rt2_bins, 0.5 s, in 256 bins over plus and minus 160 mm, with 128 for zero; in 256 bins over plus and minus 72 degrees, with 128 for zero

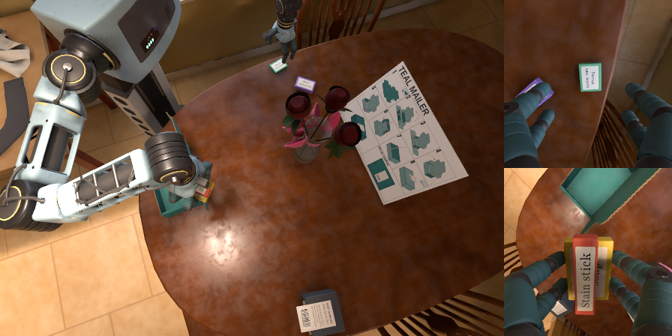R 376 -330 1156, 0 0 -100, 0 100 0, 47, tips 18 -31 131, 19 32 131, -19 32 131, -19 -31 131. L 375 329 877, 0 0 -100, -81 59 0, 84, tips 19 50 131, 19 -50 131, -19 -50 131, -19 50 131. Base. Camera 551 -408 1825, -9 25 -96, 92 39 1

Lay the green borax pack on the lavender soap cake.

0 128 128 128 128 128 128 181 128 128 128 128 128 128 128 128 128 128 128 128 127 131 86 128 128 130 63 128 128 128 128 128 128 128 128 128 128 128 128 128 128 128
